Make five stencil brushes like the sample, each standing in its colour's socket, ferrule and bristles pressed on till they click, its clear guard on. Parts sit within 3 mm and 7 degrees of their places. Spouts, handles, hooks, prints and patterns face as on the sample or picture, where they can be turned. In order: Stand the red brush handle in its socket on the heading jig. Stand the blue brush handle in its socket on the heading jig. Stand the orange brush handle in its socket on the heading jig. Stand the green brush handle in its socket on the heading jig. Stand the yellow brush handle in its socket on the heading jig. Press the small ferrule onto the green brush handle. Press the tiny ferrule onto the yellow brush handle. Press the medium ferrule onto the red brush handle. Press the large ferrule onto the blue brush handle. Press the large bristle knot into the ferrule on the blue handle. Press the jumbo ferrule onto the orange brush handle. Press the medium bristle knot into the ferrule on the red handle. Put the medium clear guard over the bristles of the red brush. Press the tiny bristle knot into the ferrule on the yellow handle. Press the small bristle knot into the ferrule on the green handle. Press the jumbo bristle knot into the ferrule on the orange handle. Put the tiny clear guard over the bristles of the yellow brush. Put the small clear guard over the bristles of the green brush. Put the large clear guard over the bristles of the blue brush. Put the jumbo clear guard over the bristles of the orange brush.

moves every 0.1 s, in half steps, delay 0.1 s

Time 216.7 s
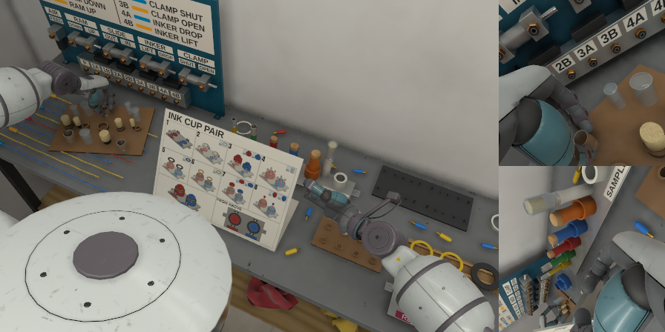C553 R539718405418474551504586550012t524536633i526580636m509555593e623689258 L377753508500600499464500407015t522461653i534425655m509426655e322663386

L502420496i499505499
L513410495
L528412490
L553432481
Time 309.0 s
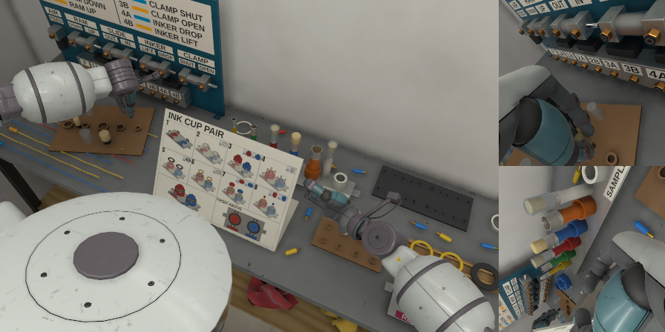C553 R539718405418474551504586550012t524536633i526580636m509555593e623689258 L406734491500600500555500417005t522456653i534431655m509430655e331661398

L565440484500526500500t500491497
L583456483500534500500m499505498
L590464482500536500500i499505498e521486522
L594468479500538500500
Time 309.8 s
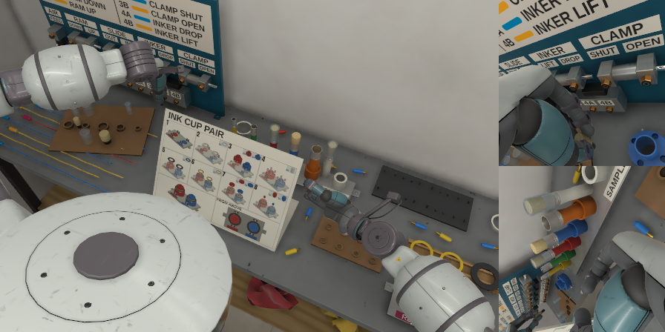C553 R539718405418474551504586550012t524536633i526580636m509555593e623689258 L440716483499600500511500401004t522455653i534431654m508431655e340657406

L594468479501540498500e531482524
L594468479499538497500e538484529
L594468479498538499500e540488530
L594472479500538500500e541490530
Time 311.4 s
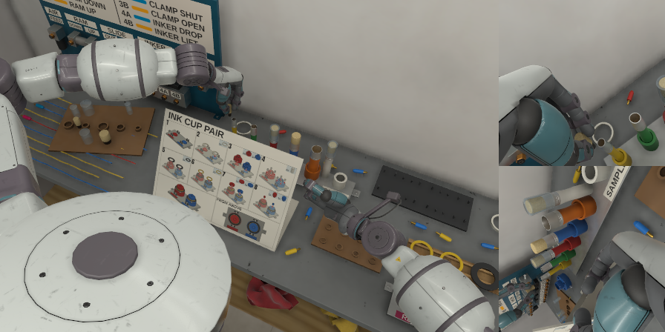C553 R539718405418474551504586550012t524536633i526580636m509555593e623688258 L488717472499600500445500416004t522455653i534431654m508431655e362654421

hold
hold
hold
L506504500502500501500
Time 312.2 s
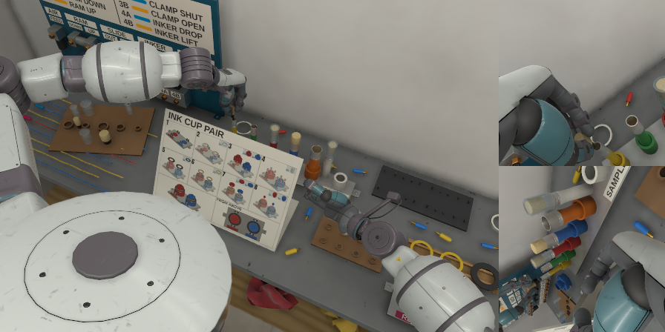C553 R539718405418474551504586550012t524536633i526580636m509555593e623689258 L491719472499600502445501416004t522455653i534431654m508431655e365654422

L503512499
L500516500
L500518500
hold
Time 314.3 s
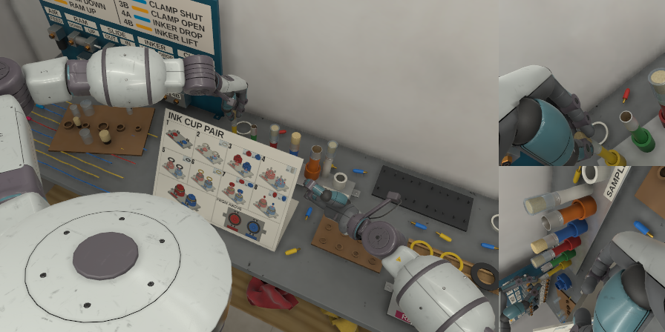C553 R539718404418474551504586550012t524536633i526580636m509555593e623689258 L491723472498600502445500416002t522454653i534432655m509431654e366656423

hold
hold
hold
L500506500
L500512500
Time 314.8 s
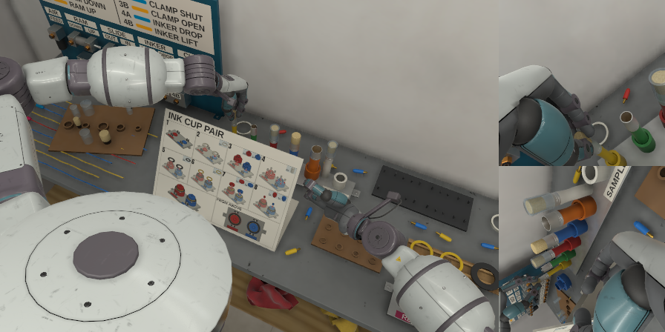C553 R539718405418474551504586550012t524536633i526580636m509555593e623689258 L491724472498600502445500416002t522454653i534432655m509431654e366656423

L500512500
hold
hold
hold
Lt500491497i499505498m500505498
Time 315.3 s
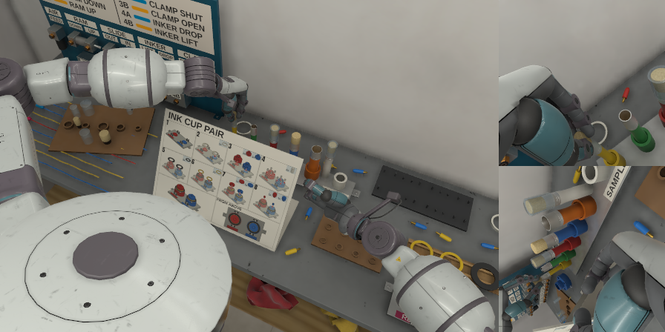C553 R539718405418474551504586550012t524536633i526580636m509555593e623689258 L491725472498600502445501416003t522454653i534432655m509431654e366656423

Lt500499500i500501500m500501500
Lt500501500i500499500m500499500
hold
Lt500500499i500499500m500499500
Lt500501500i500498500m500498500
Lt500505500i500494500m500494500
Lt500509500i500487500m500490500
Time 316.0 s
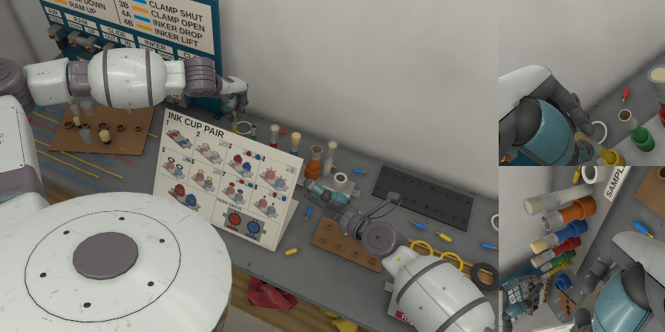C553 R539718405418474551504586550012t524536633i526580636m509555593e623689258 L491725472498600502445500416009t522457653i534428655m509427654e366656423

Li499489499m500491500
Lt499504500i499495499m500496500
Li500501500
hold
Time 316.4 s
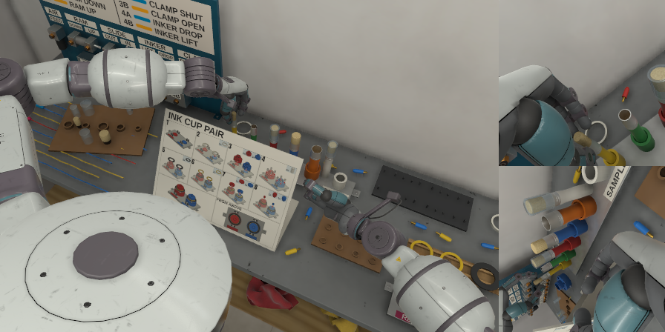C553 R539718405418474551504586550012t524536633i526580636m509555593e623689258 L491725472498600502445500416025t521465653i533419654m509419654e366656423

L500492500
L500478500
L500456500
L498436499
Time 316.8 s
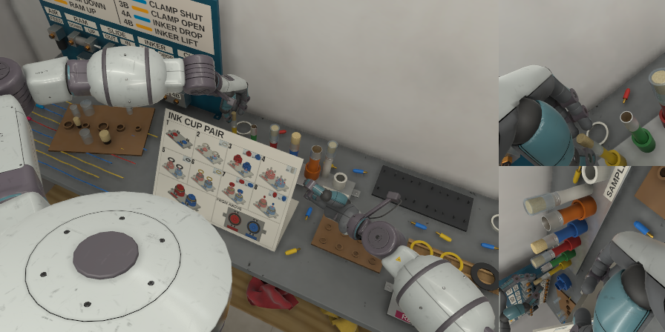C553 R539718405418474551504586550012t524536633i526580636m509555593e623689258 L491719472498600502445501416024t521465653i534420655m509420654e366655423

L489426500500498500500e490472494
L473430502500494500500e481470488
L452448506500490500500
L433474511500486500500
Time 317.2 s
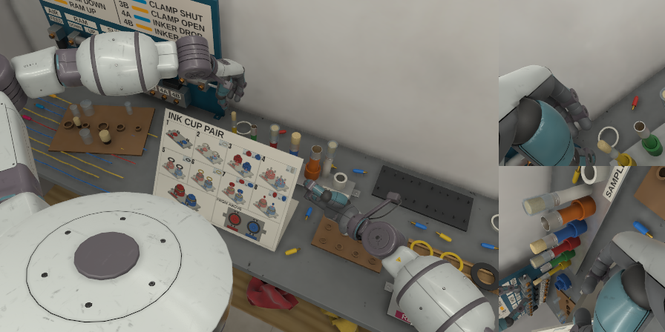C553 R539718405418474551504586550012t524536633i526580636m509555593e623688258 L486706473498600502448501414024t521465653i534420655m509420654e361650420

L415506512500482500500
L403514514500478500500
L394520514498476499500
L392522513498476499500
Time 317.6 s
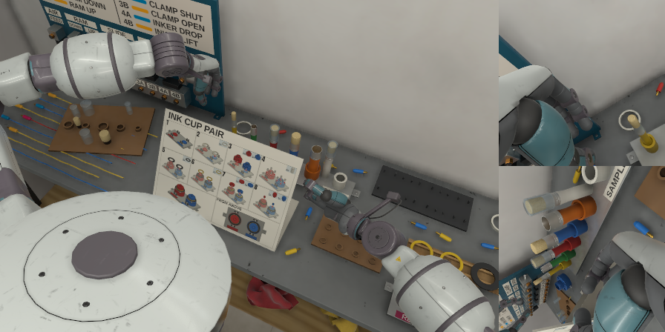C553 R539718405418474551504586550012t524536633i526580636m509555593e623688258 L467709475498600502462501408024t521465653i534420655m509420654e348654412

L392520515500476500500
L392520515500476500500
L392522515499476502500
L392522515499476502500
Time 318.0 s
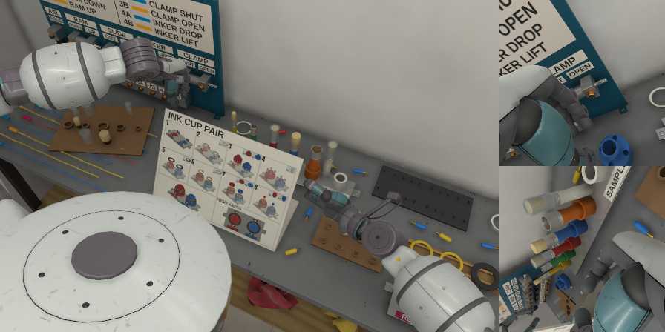C553 R539718405418474551504586550012t524536633i526580636m509555593e623688258 L441714478498600501480501402024t521465653i534420655m509420654e335658401

L392522515500476500500
L392522515500474500500
L391520513500474500500
L392520513500476500500
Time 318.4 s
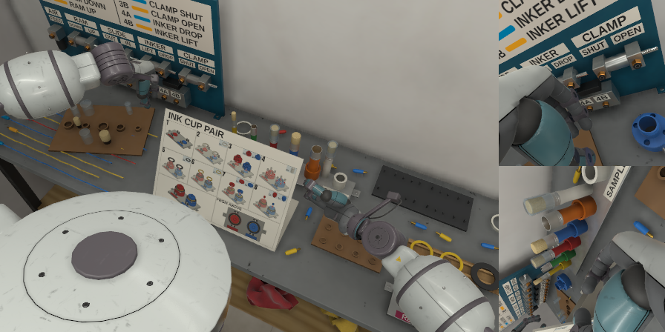C553 R539718405418474551504586550012t524536633i526580636m509555593e623688258 L422718481499600501496501400024t521465653i534420655m509420654e325660390

L392520515500476500500e463512450
L392522515500476500500e466516453
Re502504501 L390522514500476500500e469516455
L392518515500476500500e474508454
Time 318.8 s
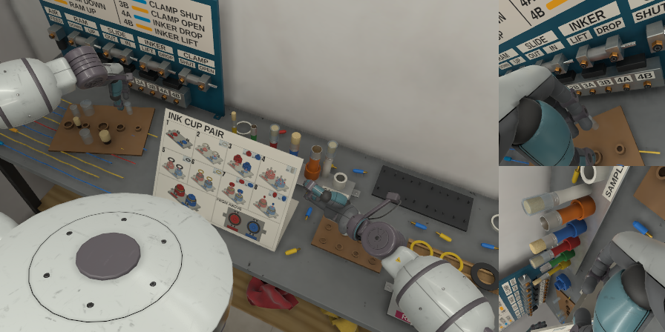C553 R539718405418474551504587550012t524536633i526580636m509555593e624689258 L399722484500600500514500401024t521465653i534420655m509420654e317662379

L392518513500476500500e476504459
Re498502499 L391524513499476502500e479508463
L394522514500476500500e482508466
L396520515500476500500e484504471
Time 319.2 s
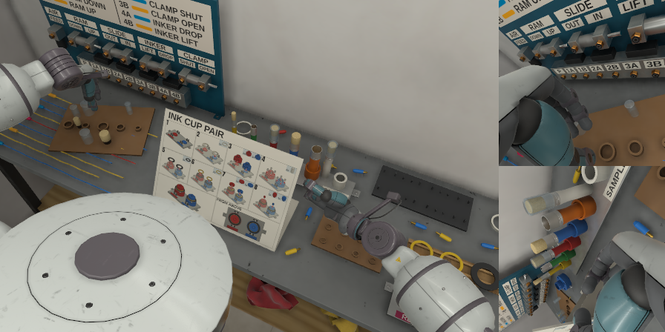C553 R539718405418474551504586550012t524536633i526580636m509555593e623689258 L374727487500600500533500405024t521465653i534420655m509420654e312664371

L402528511499478502500e485502474
L413540511500480500500e490504483
L435554510502486501500e495502491
L458566506502490501500e498500499
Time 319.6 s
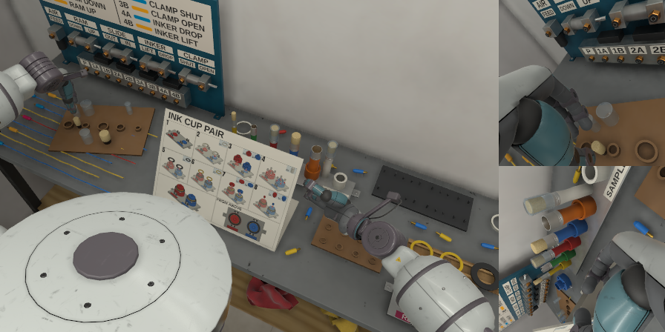C553 R539718405418474551504586550012t524536633i526580636m509555593e623689258 L357736489500600500544500410024t521465653i534420655m509420654e310664367

L480564502e501500507
L494552500e503502508
L500530500
hold
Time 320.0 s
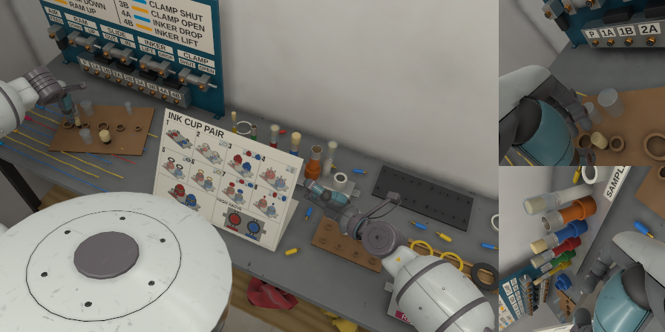C553 R539718405418474551504586550012t524536633i526580636m509555593e623689258 L356745489500600500545500411024t521465653i534420655m509420654e311664368

hold
hold
hold
L504506510
L509512519
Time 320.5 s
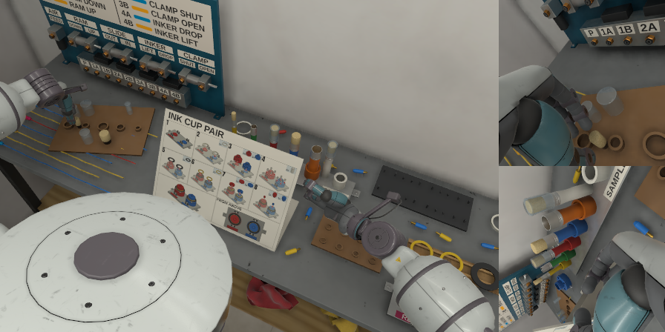C553 R539718405418474551504586550012t524536633i526580636m509555593e623689258 L356745490500600500545500411024t521465653i534420655m509420654e311664369

L510522517
L504530510
L500532504
L500526500500500500500
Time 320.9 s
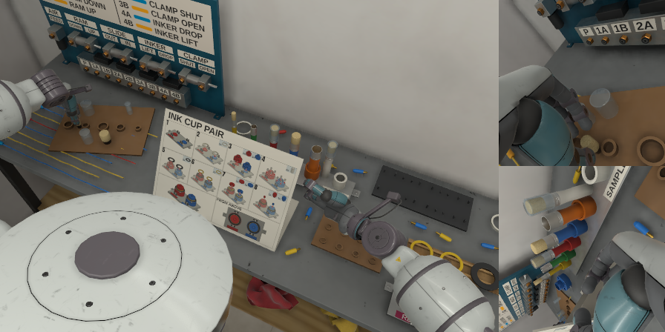C553 R539718405418474551504587550012t524536633i526580636m509555593e623689258 L357750493500600500545500411024t521465653i534420655m509420654e313664373

L501516498
hold
hold
hold
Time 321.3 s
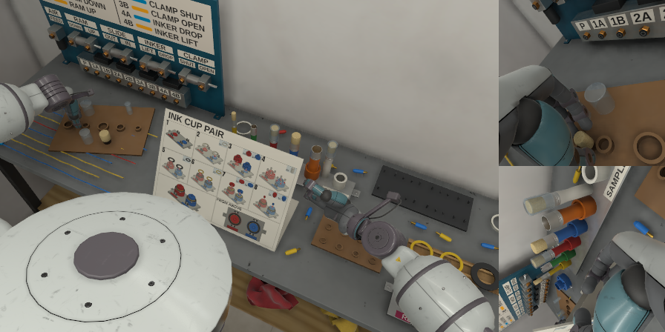C553 R539718405418474551504586550012t524536633i526580636m509555593e623689258 L357753493500600500546500411024t521465653i534420655m509420654e314664373

Lt500497500i500504500m500503500
Lt500495500i500505500m500504500
Li500506500m500504500
Lt500496500i500506500m500504500
Lt500496500i500506500m500504500
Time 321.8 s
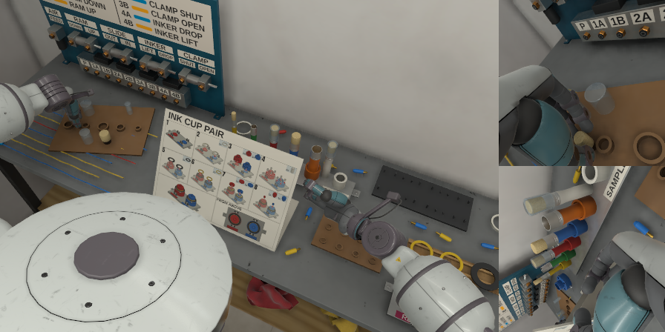C553 R539718405418474551504586550012t524536633i526580636m509555593e623689258 L357753493500600500546500411015t521460653i534426655m509424654e313664373

Lt500501500i500501499m500504500
Lm500504500
Lm500501500
Lt501494499i499504500
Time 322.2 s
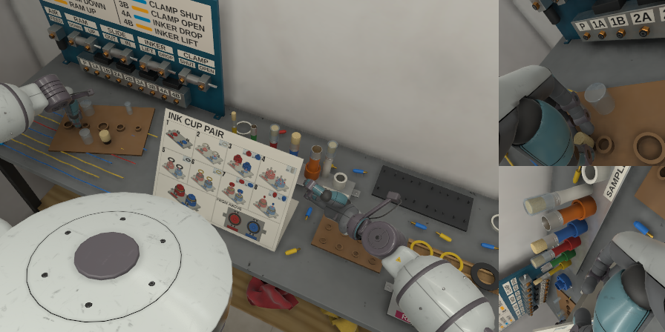C553 R539718405418474551504586550012t524536633i526580636m509555593e623689258 L357753493500600500546500411013t521461653i534428654m509428654e313664373

Lt501490498i499505499m500501499
L500492500t501492498i499504499m500501499
L500476500i499505499m500502499
L500452500
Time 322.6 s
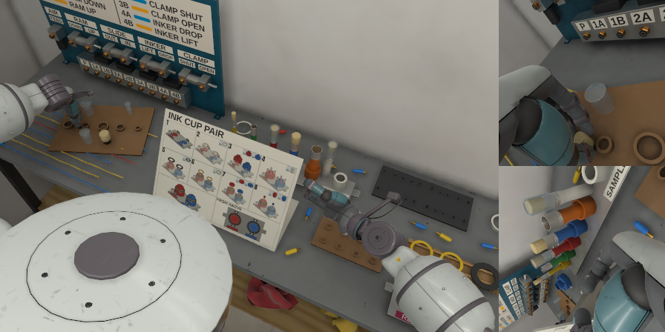C553 R539718405418474551504586550012t524536633i526580636m509555593e623689258 L357751493500600500546500411010t521459653i534428655m509427654e313664373

L500428500
L507414499i499505498e492504488
L519410495500504500500t501493499e494504493
L542420492500508500500t501492498i499505498m500503499e500502500
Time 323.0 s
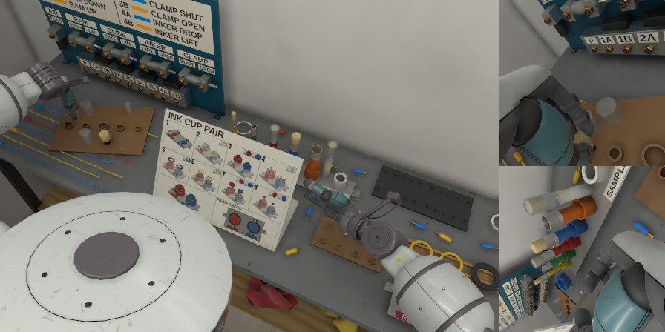C553 R539718405418474551504586550012t524536633i526580636m509555593e623689258 L358737492500600500545500411010t521459653i534429655m509427654e312664370

L566438489500512500500t501491498e506498511
L588462483497516501500i499506498e510498522
L601472482497518501500e514496528
L610476481500520500500e518494534
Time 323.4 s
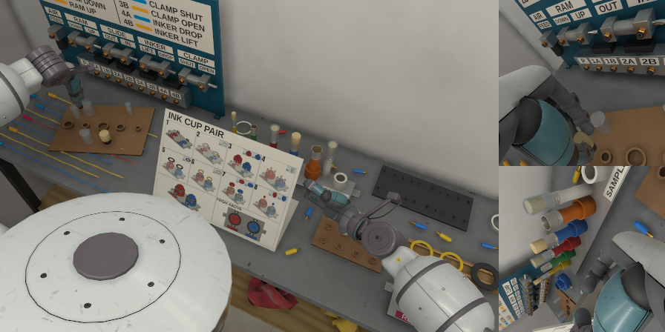C553 R539718405418474551504586550012t524536633i526580636m509555593e623689258 L373725489500600500537500407010t521458653i534429655m509427654e313663373

L613478480500520500500e523492538
L611480477500520500500e524492541
L613480478498520499500
L613480478498520499500
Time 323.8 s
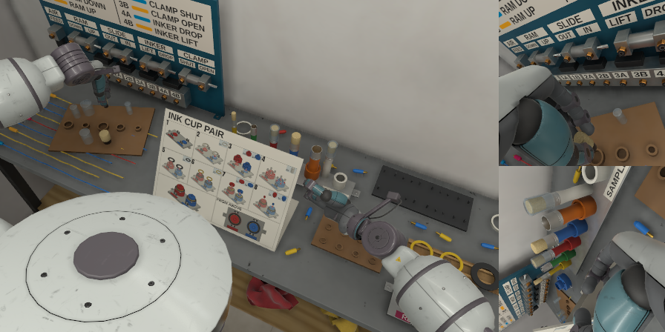C553 R539718405418474551504586550012t524536633i526580636m509555593e623689258 L396721485499600500523500403010t521458653i534429655m509427654e318662381

L613476478498520499500
L613478478500520500500
L613478480501520498500
L613478478499522497500
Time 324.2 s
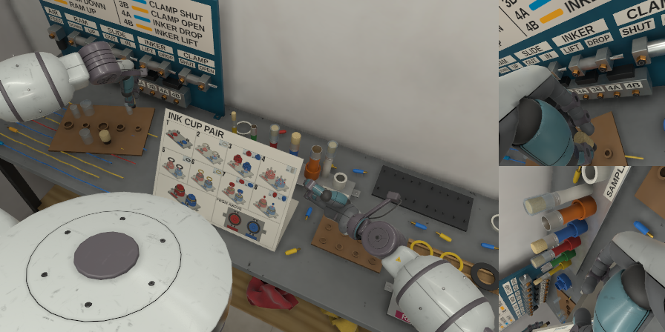C553 R539718405418474551504586550012t524536633i526580636m509555593e623689258 L420716481499600500509500400010t521458653i534429655m509427654e326660392

L613478478498522499500e548482555
L613478478500520500500e554476557
L613478478500520500500
L611480477500520500500
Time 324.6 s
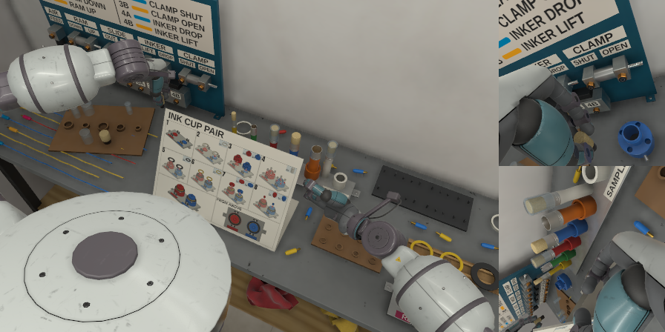C553 R539718405418474551504586550012t524536633i526580636m509555593e623689258 L443711476499600500494500400010t521458653i534429655m509427654e338656404

L611476477501520498500
L611478477499520497500
L611478477498520499500e574478551
L613478478500520500500e579472549
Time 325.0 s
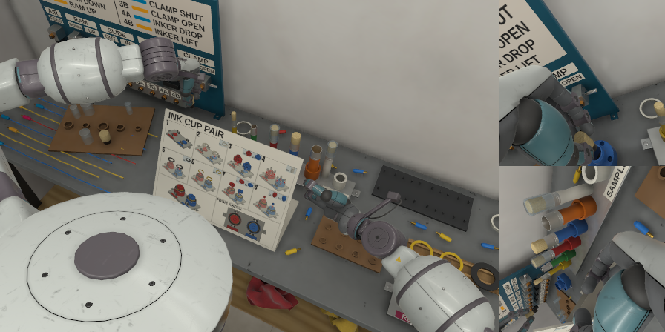C553 R539718405418474551504586550012t524536633i526580636m509555593e623689258 L466707471499600500479500402010t521458653i534429655m509427654e352652415

L615476479501520498500
L609480479501520498500
L600484479500520500500
L587494484500516500500e566488530
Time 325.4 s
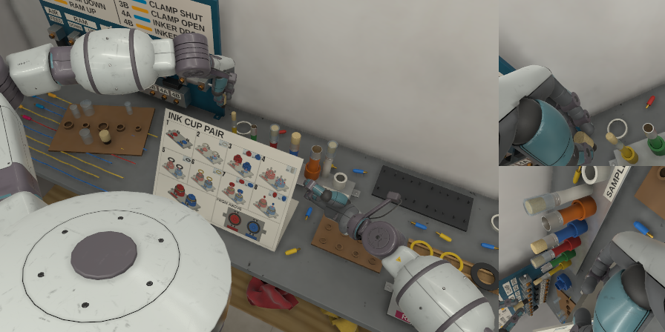C553 R539718405418474551504587550012t524536633i526580636m509555593e623689258 L492702467499600500464500407010t521458653i534429655m509427654e368648423

L573516485501514498500e553494522
L551542491501510498500e539510516
L528560496e518522510
L507568499e507524505
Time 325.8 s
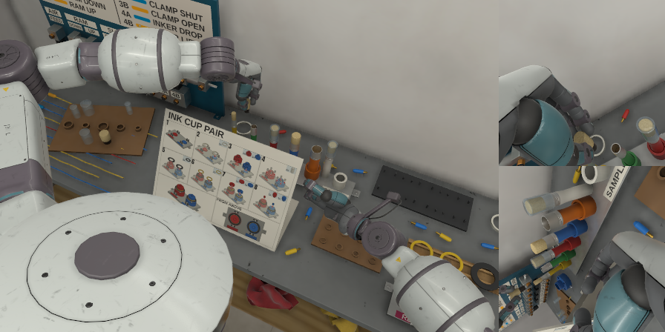C553 R539718405418474551504586550012t524536633i526580636m509555593e623689258 L503707465499600500457500410010t521458653i534429655m509427654e377649427

L500554500
L498528499
L499514497
hold
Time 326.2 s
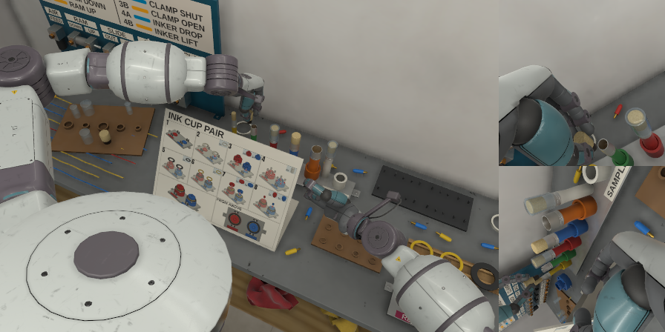C553 R539718405418474551504586550012t524536633i526580636m509555593e623689258 L503717465499600500457500410010t521458653i534429655m509427654e377652427

Lt503492498m500504498
hold
L504504502
L510508502
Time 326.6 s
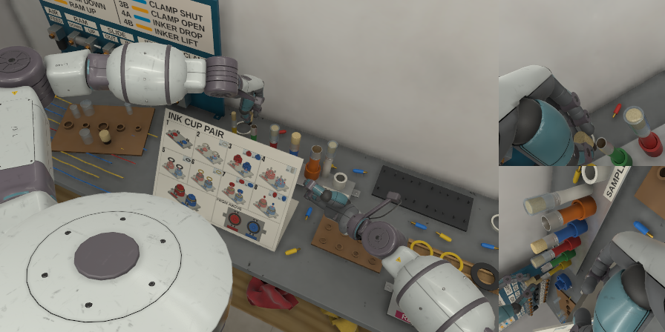C553 R539718405418474551504586550012t524536633i526580636m509555593e623689258 L504717464500600500457500410010t521459653i534429655m509428654e378652428

L514510502503500499500
L514510502
L511512500503500499500
L504512500
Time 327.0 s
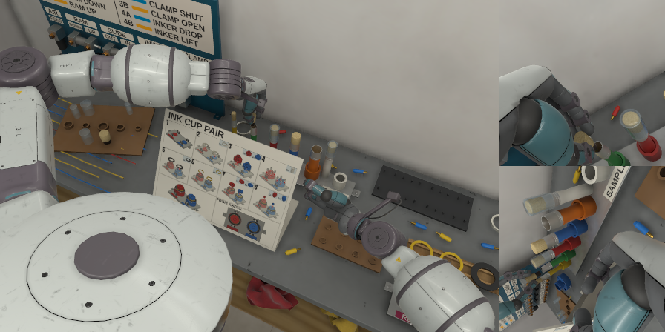C553 R539718405418474551504586550012t524536633i526580636m509555593e623689258 L506719465500600502457501410010t522459653i534429655m509428654e380654428

L502514501
L500516500
L500514500
hold
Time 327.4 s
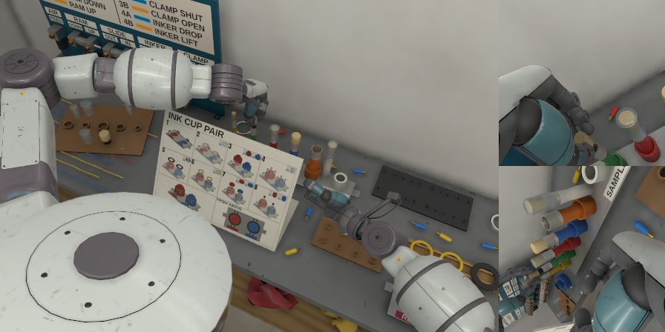C553 R539718405418474551504586550012t524536633i526580636m509555593e623689258 L507722465500600502457502410010t522459653i534429655m509428654e380655429

hold
L501500498
hold
L500506500t502484495i498511496m499506497
